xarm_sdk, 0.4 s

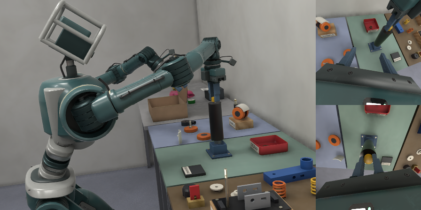R 559 -74 238, 0 1 -100, 10 -99 -1, 24. L 483 84 274, 56 -44 -71, -62 -79 0, 70. Base. Camera -45 -1345 539, 27 94 -21, 95 -30 -11
right.set_servo_cartesian([558.8, -73.8, 237.6, -179.3, -0.2, 6.0])
right.set_gripper_position(184)
left.set_servo_cartesian([483.2, 84.2, 273.7, 179.8, -45.2, -38.0])
left.set_gripper_position(543)
base.move(0.0, 0.0, 0.0)

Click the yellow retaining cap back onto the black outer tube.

right.set_servo_cartesian([558.5, -73.4, 220.6, -179.4, -0.2, 6.0])
right.set_gripper_position(1)
left.set_servo_cartesian([483.2, 84.3, 273.8, 179.8, -45.2, -38.0])
